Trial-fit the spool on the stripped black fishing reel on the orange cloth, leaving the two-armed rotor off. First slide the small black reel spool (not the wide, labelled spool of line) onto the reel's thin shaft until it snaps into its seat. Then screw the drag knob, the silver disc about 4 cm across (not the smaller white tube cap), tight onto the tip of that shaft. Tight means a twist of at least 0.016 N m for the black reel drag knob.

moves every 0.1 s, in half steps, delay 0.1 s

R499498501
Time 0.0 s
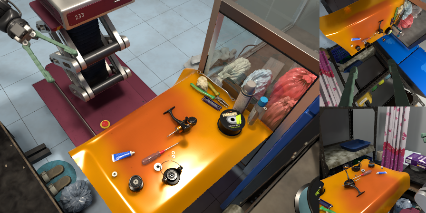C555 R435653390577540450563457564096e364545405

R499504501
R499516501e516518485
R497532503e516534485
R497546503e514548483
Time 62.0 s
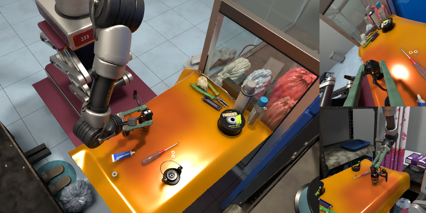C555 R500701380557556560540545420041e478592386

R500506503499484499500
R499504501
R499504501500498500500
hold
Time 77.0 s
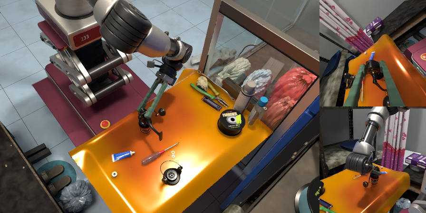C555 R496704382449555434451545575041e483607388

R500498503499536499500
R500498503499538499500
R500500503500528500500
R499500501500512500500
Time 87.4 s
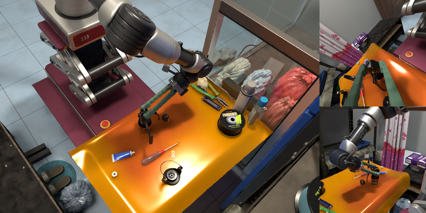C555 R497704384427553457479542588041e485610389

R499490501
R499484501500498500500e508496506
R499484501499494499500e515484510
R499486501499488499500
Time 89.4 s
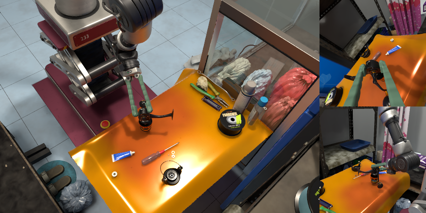C555 R496701381535553423410542488041e486593391

R501498501499446501500
R501498499500448500500
R503496497500446500500
R503498500500446500500
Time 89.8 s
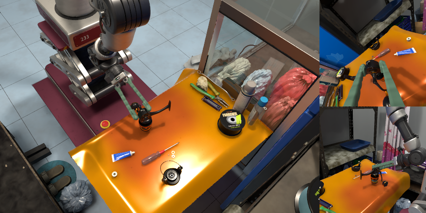C555 R496701380560553440420542457041e481592388

R504498501500446500500
R504496501500446500500
R501496501499446501500e499492501
R501498501499446501500
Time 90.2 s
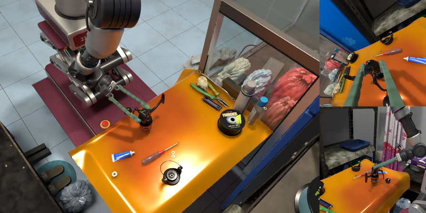C555 R497701379581553474448542425041e476588386

R503498503500446500500
R503496503500448500500e508514503
R503496503500446500500
R504498504500446500500
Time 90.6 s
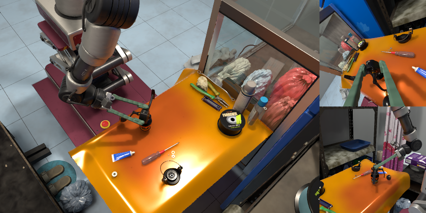C555 R498701379584553509483542411041e476589386

R503498503500446500500
R504498504499448499500e518536504
R501496504497448500500
R501498504500448500500
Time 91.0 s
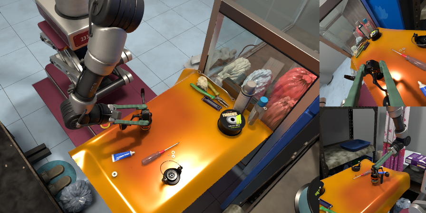C555 R499701380574553542520542411041e479593387

R501500504500454500500
R501506504500464500500
R501506504499476499500
R500506503499486499500
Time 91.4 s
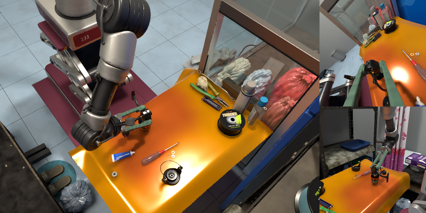C555 R499702380556553563548542423041e482598388

R499504501500494500500
R499502501500498500500
hold
hold
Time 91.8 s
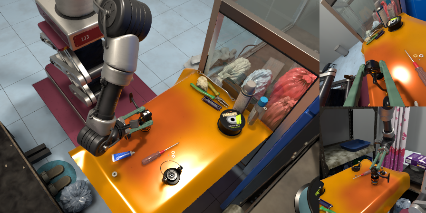C555 R499703380553553566551541425041e482600388

R499498501500502500500
R499500501500516500500
R497500500500530500500
R496500499500538500500
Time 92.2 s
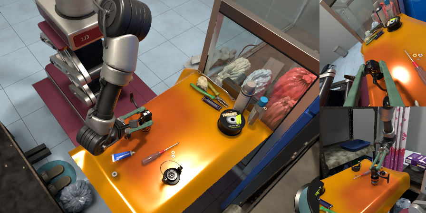C555 R499704380558553561545541421041e481598387

R494502500500538500500
R496500501500536500500
R497500500500536500500
R496500501501536499500
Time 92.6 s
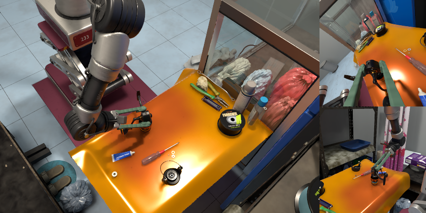C555 R499704380574553541520541411041e477593385

R494500500503536500500
R496500501501536501500
R496500501501538501500
R496500501501538501500
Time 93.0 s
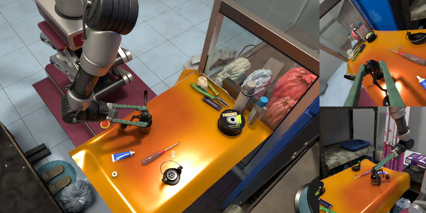C555 R498704380582553522498541409041e474591384

R496500501503534500500
R496500501501536499500
R496500504501536499500
R496500504501536501500
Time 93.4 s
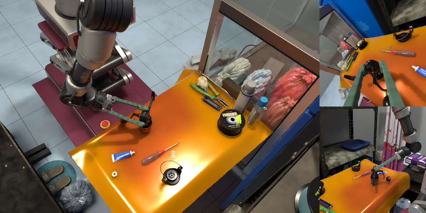C555 R497704379585552493468541415041e471589383

R497500503503536500500
R497500503501538499500
R499500504501536499500
R499500504503534497500
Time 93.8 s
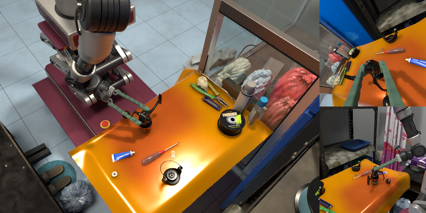C555 R497704380579553469444541427041e471590383

R497500506501536499500
R499500504501536499500
R499500504503536497500
R499500504503536497500
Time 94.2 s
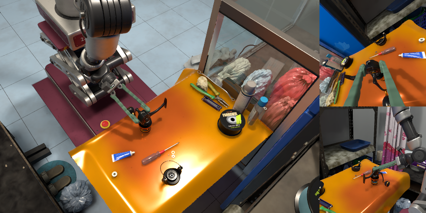C555 R496704380567553448426541446041e473594383

R500500506501536499500
R500500506500536497500
R500500506500538497500
R501500504501536499500
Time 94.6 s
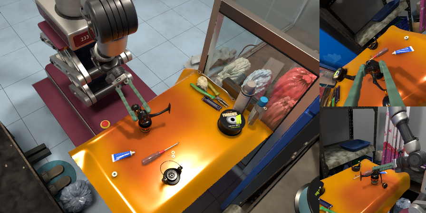C555 R495704381550552431414541469041e476598384

R501500504501536499500
R501500504500536497500
R501500504500538497500
R501500504500538497500
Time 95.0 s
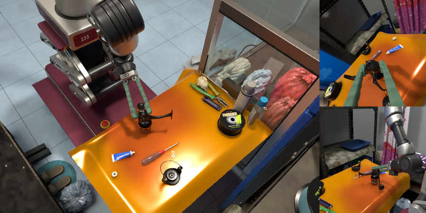C555 R495704381528552420409541495041e480601386

R500500503501536496500
R500498503500536497500
R500498503500536497500
R501500504500536497500
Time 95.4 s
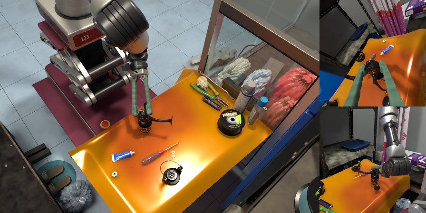C555 R495704382504553415412542521041e481603387

R501500504500538497500
R501500504500538497500
R500500503500536497500
R499500504499536499500
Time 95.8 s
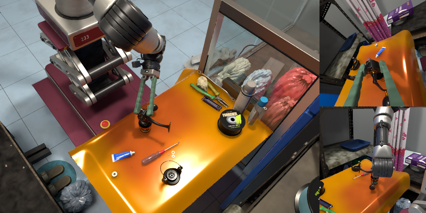C555 R496704382479553418422542546041e483605388

R500500503499536499500
R500500503500536500500
R500498503500536497500
R500498503499536499500
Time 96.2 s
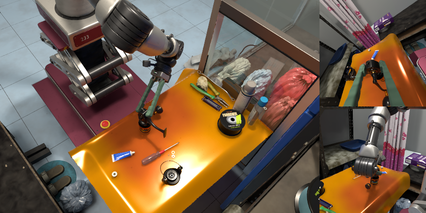C555 R496704383457553427438542567041e484607388

R500500503499536499500
R501500504499538499500
R500500503499536499500
R500500503499536499500
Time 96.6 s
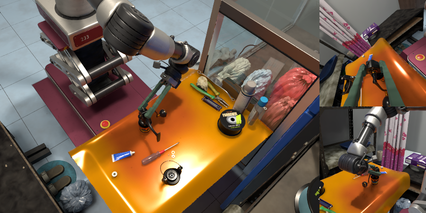C555 R496704383438553442460542582041e484610389

R500500503499534499500
R499500501499520499500
R499500501
hold
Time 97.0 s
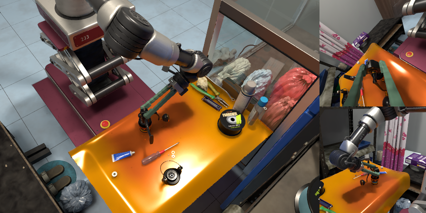C555 R497704384428553456478542588041e484612389

R499498501500500500500
hold
hold
R499492501
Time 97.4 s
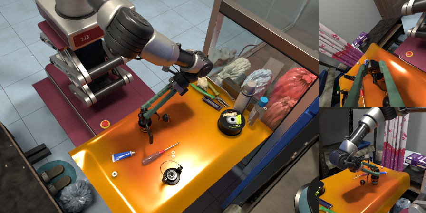C555 R497704384428553456478542588041e484612389

R499484501500498500500e508492506
R497482500500494500500e514486509
R497486500500488500500e515484510
R499492501500480500500
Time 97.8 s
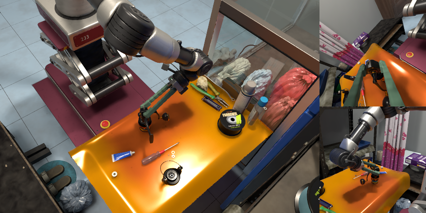C555 R497702383429553455476542587041e485608389

R500494500499470499500e532466524
R497498500500460500500e541452533
R497494500500452500500
R496496499500452500500
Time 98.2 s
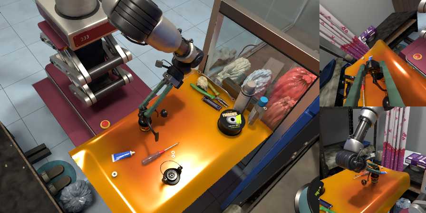C555 R496701383444553437453542577041e491597394

R496496499499452501500
R499496499499450501500
R497498497501450501500
R496498499501450501500
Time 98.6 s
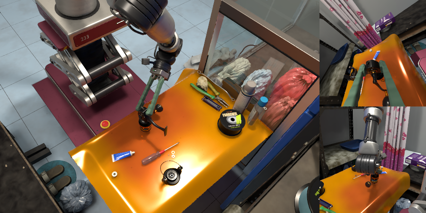C555 R496701382472553420427543554041e492593396

R497496500500450500500
R499496499499452501500e492498491
R497498497499450501500
R497498497500450500500
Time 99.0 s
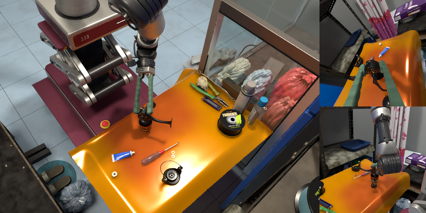C555 R496701381504553415412542522041e491593395

R499498499500450500500
R500498500499450501500
R500498500499450501500
R501498499500450500500e465494476
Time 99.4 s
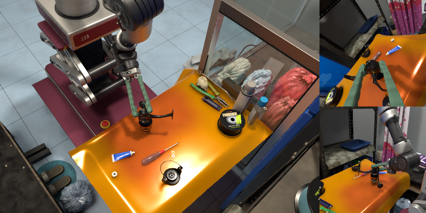C555 R496701381532553421410542491041e489593393

R501498499500450500500
R500502500500456500500
R501504501500464500500
R500506503500476500500
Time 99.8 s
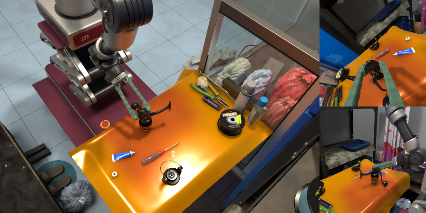C555 R496701380558553438419542459041e483593389

R499506501500484500500
R499506501
R499504501500498500500
hold
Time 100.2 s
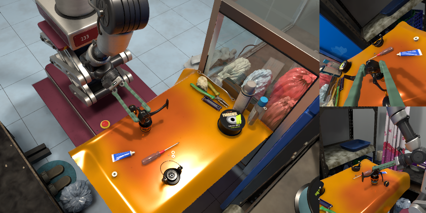C555 R496703380566553447425542449041e481594388

hold
hold
R499498501500508500500
R497500503499522499500
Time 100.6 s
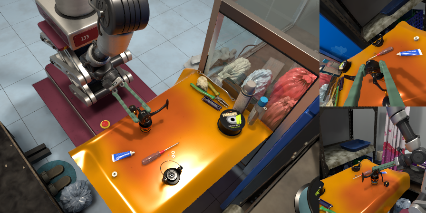C555 R496703380565553446425542449041e481594388

R497502506499534499500
R497502506501536499500
R497500506501534499500
R497500506501536499500
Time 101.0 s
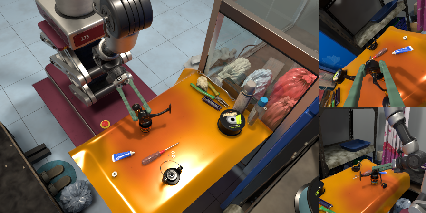C555 R496704380548553430414542472041e484596389

R499502504500536500500
R499502504500534500500
R499502504501534499500
R499500504501536499500
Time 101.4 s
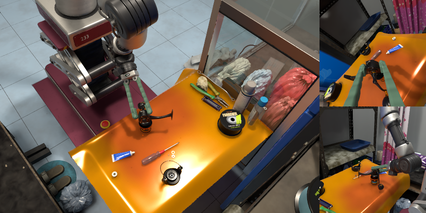C555 R496704381530553421409542493041e486597391

R499500504501536499500
R499502504500536497500
R499502504500536497500
R499502504501534499500
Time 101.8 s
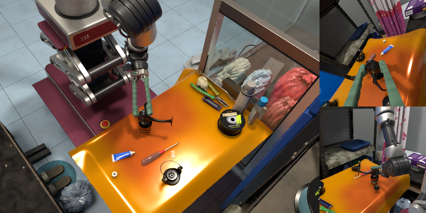C555 R496704382507553415411542519041e489598392

R497500503501534499500
R499500504500534497500
R500502503499534499500
R500502503499534499500
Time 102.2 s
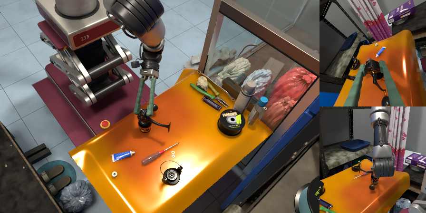C555 R496704382481553417421541544041e490598394

R500500503500534497500
R500500503500534497500
R501502501500536497500
R501502501500536497500
